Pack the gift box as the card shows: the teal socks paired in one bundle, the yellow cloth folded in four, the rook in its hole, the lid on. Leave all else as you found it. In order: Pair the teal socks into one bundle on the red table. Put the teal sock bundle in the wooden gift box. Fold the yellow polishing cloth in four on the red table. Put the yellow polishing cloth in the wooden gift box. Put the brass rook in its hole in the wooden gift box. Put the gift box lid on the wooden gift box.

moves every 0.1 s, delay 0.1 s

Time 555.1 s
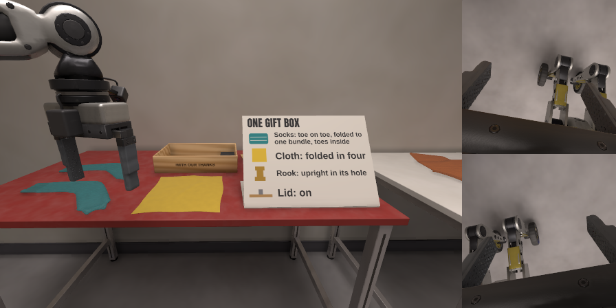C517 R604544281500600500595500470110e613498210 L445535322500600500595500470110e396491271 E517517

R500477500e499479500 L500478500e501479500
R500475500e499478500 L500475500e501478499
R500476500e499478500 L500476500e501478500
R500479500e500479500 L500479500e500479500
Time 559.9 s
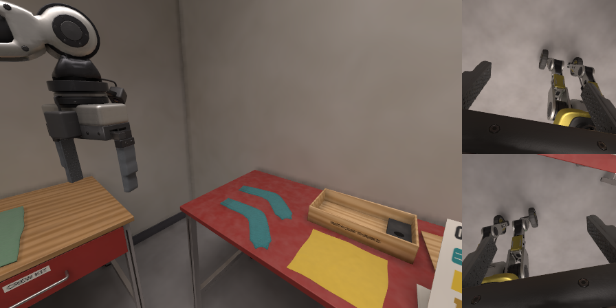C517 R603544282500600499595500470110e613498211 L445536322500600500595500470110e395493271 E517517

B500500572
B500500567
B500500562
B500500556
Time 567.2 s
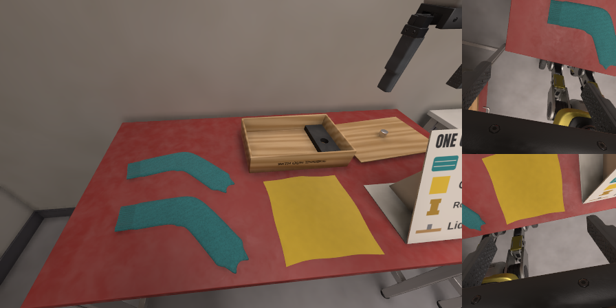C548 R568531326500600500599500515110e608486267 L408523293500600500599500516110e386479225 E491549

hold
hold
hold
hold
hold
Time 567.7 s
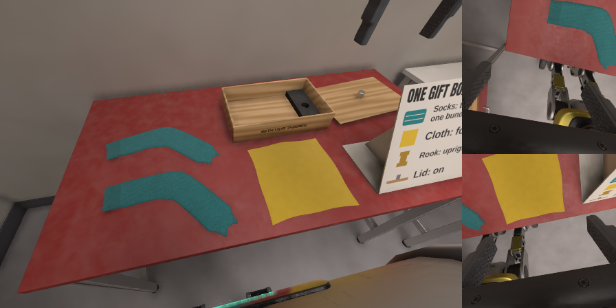C552 R564530330500600500598500520110e606485273 L405522290500600500598500520110e387478221 E488552

R500502500500499500497
R503511497500495500500
R506522494500490500496 L499502500500500500497
R509531491500486500500 L494512499501500500500
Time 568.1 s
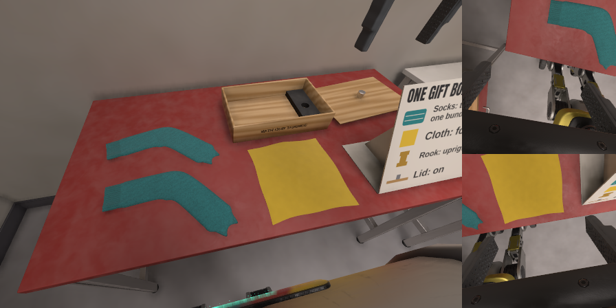C552 R565535329500600500596500527103e609488272 L405522290500600500598500520107e387478221 E488552

R511537489500483500496 L487525498503499501496
R511539488500481500500 L480537497505498501500
R511540489500481500496 L476543497505498501496
R511540489500482500500 L474546497505498501500
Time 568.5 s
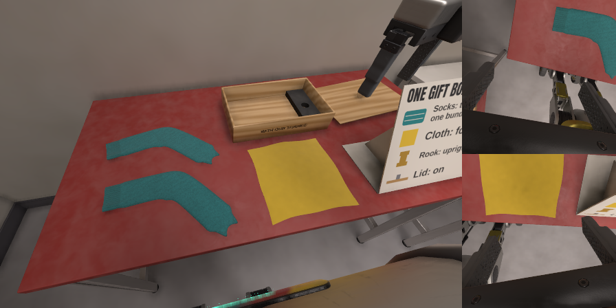C552 R570552324500600500585500552095e617500270 L397537289499600506598500522099e379489216 E488552

R511539489500482500496 L475545497506498501496
R510535490500484500500 L478541496505499501500
R509531491500486500500 L480536496504499501500
R508528492500487499496 L482532498504499501495e490549491
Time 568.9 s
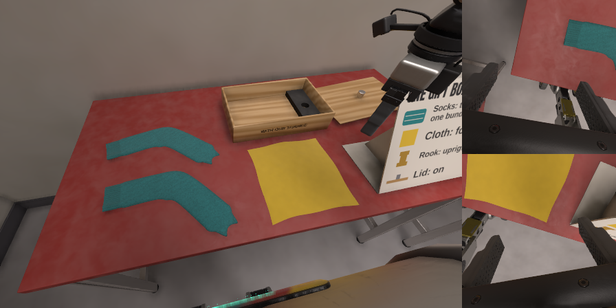C552 R574568320499600500570501571091e623516266 L387555287498599514597499524095e372510210 E488552

R507523493500489499500 L487526499503499501500e497523491
R506519494500491500500 L489521499502499501500e503494489
R506518495500492500500 L489520497502499501500
R505517495500492500495 L489520498502499500496
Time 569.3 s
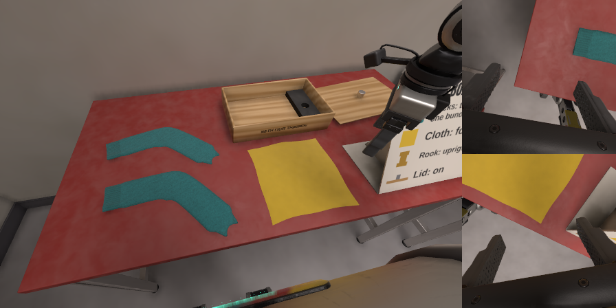C552 R577577317500600500558500581087e624528263 L382565287497598518597499525090e372513206 E488552

R505523494500489500500 L484528498503498500500
R507532492500485500496e500534485 L478539497505498501495
R505536492500483499500e500525486 L476544498506498501500
R499534494500482499496 L477545500505498501494
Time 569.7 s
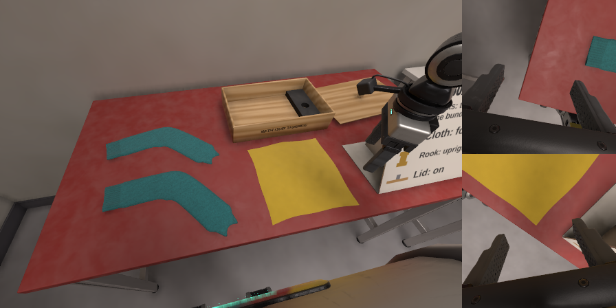C552 R579590314500600500540500592078e624541258 L373581286496597524596497528081e373509203 E488552

R493527498500483500500 L482542505504498501500
R489520501500486500500 L489535510503498501500
R490517501500489500500e499494510 L493530512
R487516502500489500496e493532505 L496528517501498500493
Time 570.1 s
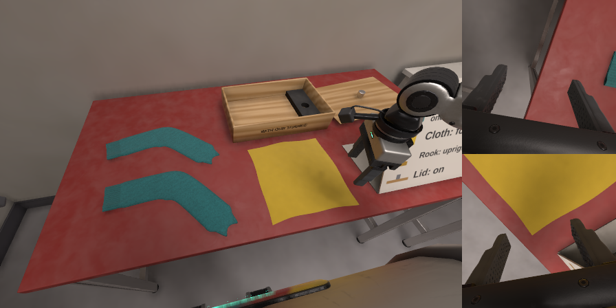C552 R576600313501600499519500598074e624537261 L368597290495596528595497530075e371518207 E488552

R478515506500487501500e487548509 L503525525500497500500
R472514509500486500496e481545517 L508523530499497500494
R464512512500485500500e473546523 L512519537498498500500
R456510514501483500497 L518514542497498500495
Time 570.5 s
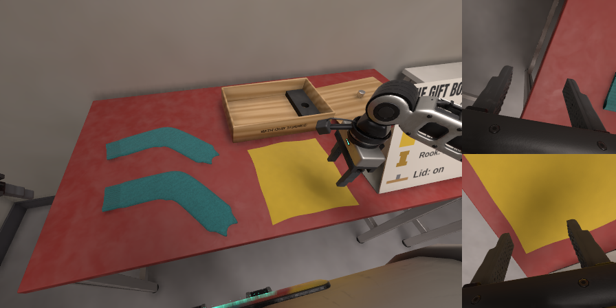C552 R564606317500600499498501600066e616558268 L371607303494596526594497533062e370540218 E488552

R451508517501483500500e463533535 L523510545496498499500
R450506518500485500496e463520538 L524508546495498499496
R450504518500485500500e465509539 L525507546495498499500
R450505518500485500497e463507535 L526507545496498499495
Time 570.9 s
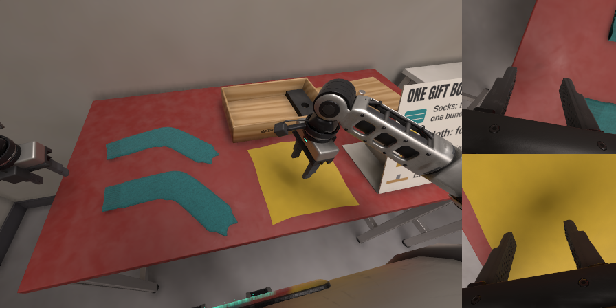C552 R542609325500600500473501596059e600568284 L381611322495598519593498537053e378558240 E488552

R450505518500485500500e461505532 L526507545496498500500
R450505517501485501496e461499531 L525506545496498500495
R451505518501485501500 L525506545496498499500
R451505518500485501497 L524506544496497499497
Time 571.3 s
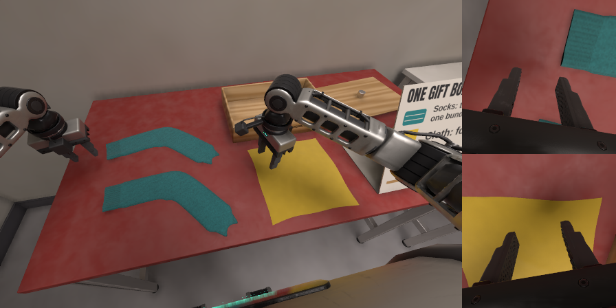C552 R520611333500600500452500588052e582569298 L392614342496599512592499540043e392561263 E488552

R450505518500485500500 L521505538497498499500
R450505518501485500496 L515504528498499500500
R450505517501484501500 L508503515499499500500
R450505517500484501497 L502501505
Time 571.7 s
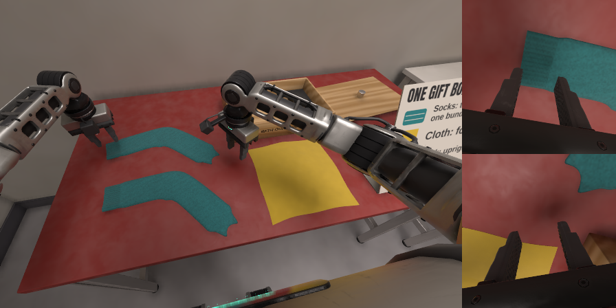C552 R499614341500600500432501574045e561567306 L400616354496600508591500542040e405557278 E488552

R450505518500485501500
R451505517501486501500
R459504515501488501500
R468503511500490500500
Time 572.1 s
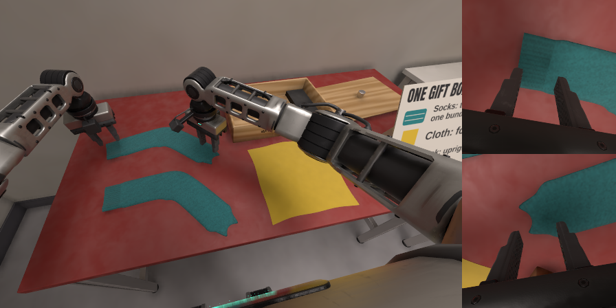C552 R478616348500600500418501558042e538561308 L400616355496600508591500542040e405557278 E488552

R482502507
R494501502501499501497
R500501500501500501497 L501500500
R501501500
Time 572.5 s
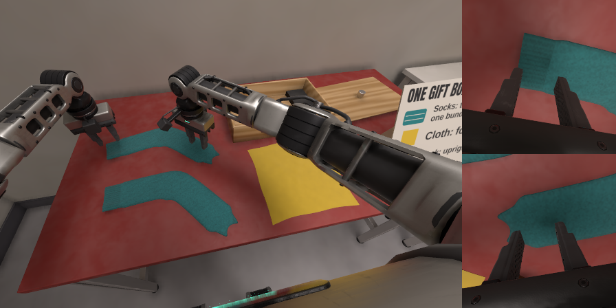C552 R474616350500600500416500554039e532559308 L399616355496600508591500542040e405557278 E488552

hold
hold
hold
Le498496501
L500500501e496491501
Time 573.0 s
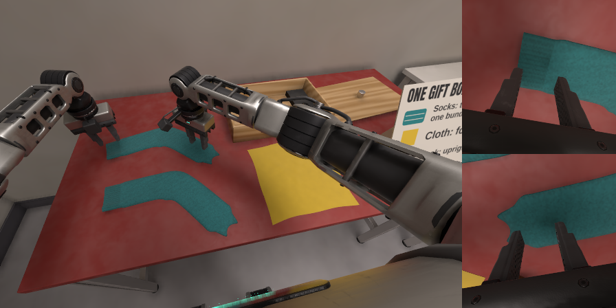C552 R474616350500600500416500554039e532559308 L400616355496600508591500542040e405557278 E488552

Le494488501
Le493488501
Le494488501
Le495488502
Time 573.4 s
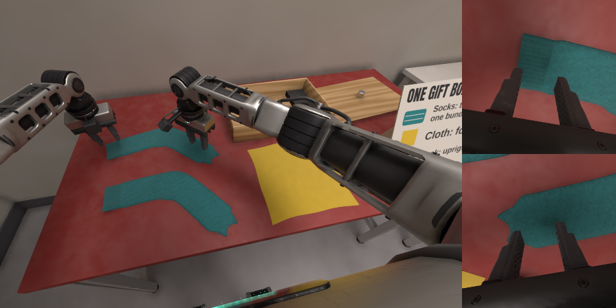C552 R474616350500600500416500554039e532559308 L400616355496600508591500542040e402551279 E488552

Le496488502
Le497488502
Le497487502
Le498488502
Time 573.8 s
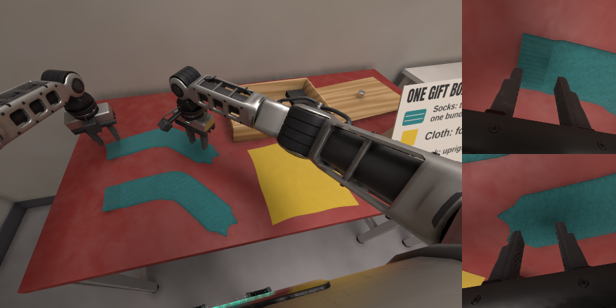C552 R474616350500600500416500554039e532559308 L400616355496600508591500542040e401546280 E488552

hold
hold
hold
hold
Re503491506
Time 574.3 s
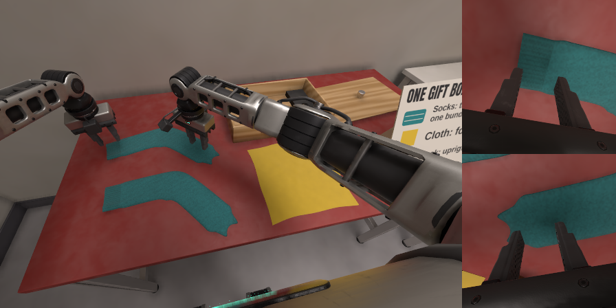C552 R474616350500600500416500554039e532559308 L400616355496600508591500542040e400545280 E488552

Re504485509
Re504485508
Re502485507
Re501484507
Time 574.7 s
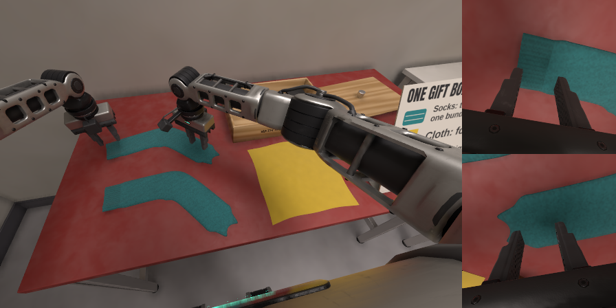C552 R474616350500600500416500554039e534552311 L400616355496600508591500542040e400545280 E488552

Re500485506
hold
hold
hold
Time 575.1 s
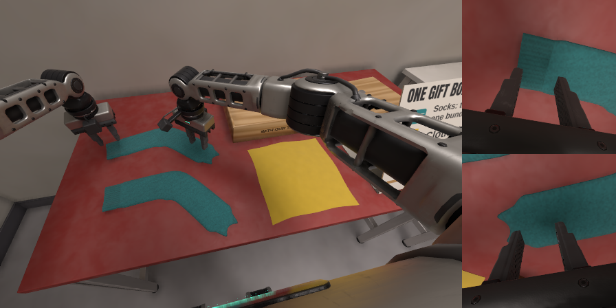C552 R474616350500600500416500554039e534548313 L400616355496600508591500542040e400545280 E488552

R502510501 L503510501500501500500
R503520502499501500500 L506520503501501500500
R503522502 L507523503501501500500
R502518501 L504519502
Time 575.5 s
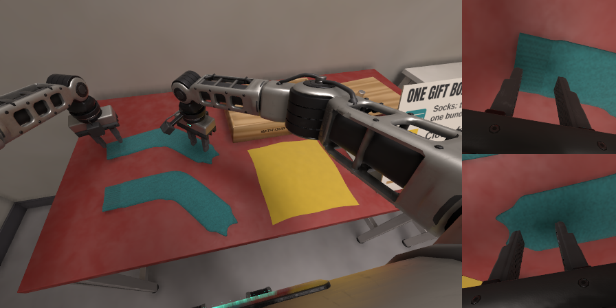C552 R475622350500600499416501554039e533551311 L401621355497600509591500541040e404548281 E488552

R501515500 L502515501
R500512500 L501511501
R500506501 L500506500
R500502500
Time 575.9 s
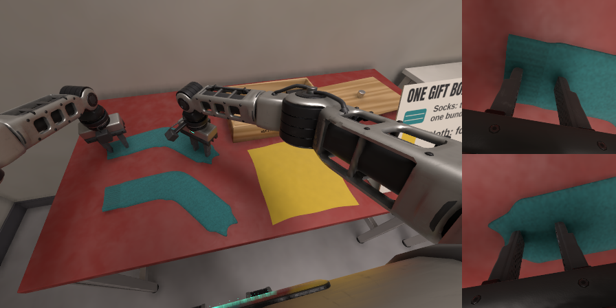C552 R475627351500600499416500554039e531554310 L402627356496600509591500541040e407550283 E488552

hold
hold
R498502501 L502503501
R496502503500500500490 L504503502500500500490
R495502503 L506503502
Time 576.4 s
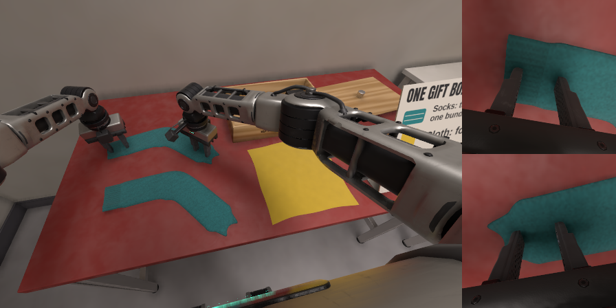C552 R474627351500600500416500554038e530554310 L403627357496599509591500541038e407550283 E488552

R495502503500500500490 L506503502500501500490
R495502503 L506503502
R496502503500500500490 L505503502500500500490
R496502503500500500490 L505503502500500500490
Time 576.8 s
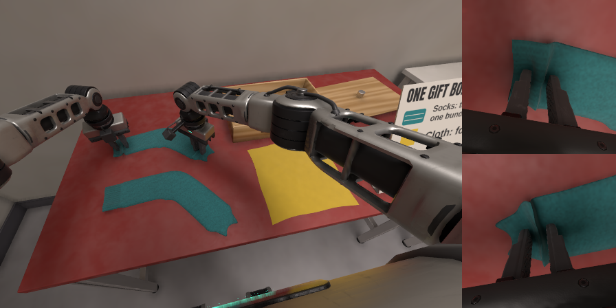C552 R472627353500600500416500554009e526553309 L405627358496599510592500540011e408550284 E488552

R496502503500500500495 L504503501499500500495
R496502502 L503503501499500500495
hold
L502503500
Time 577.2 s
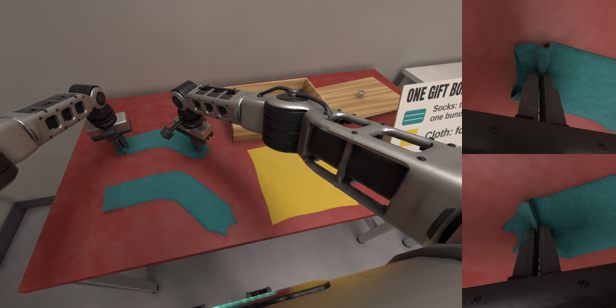C552 R471627353500600500416500554004e523553307 L406627358496599509592500540004e410550284 E488552

hold
R499502500500500500490
hold
hold
hold
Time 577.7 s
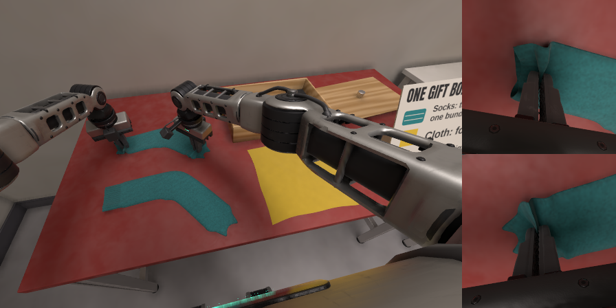C552 R471627353500600500416500554003e522553307 L406627358496599509592500540004e410551284 E488552

R500500499 L501501499
R501490494 L502491494
R503478487500501500500e530491515 L503479488e471485487
R507470477500502501500 L505471480499501499500
R509470468499502501500 L508470473498502498500
